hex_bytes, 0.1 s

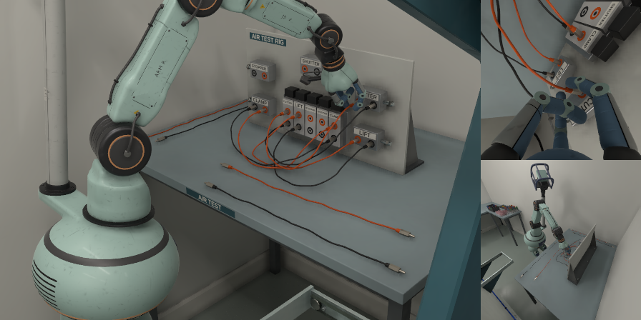R 271 580 1537, 32 90 30, 65 -44 62, 26, tips 0 28 102, 15 9 147, -15 9 146. Base. Camera 778, -2 43 90, 100 4 0

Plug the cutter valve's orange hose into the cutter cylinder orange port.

800800800800800800E548008008007A77CD7D38527D47D3800800800
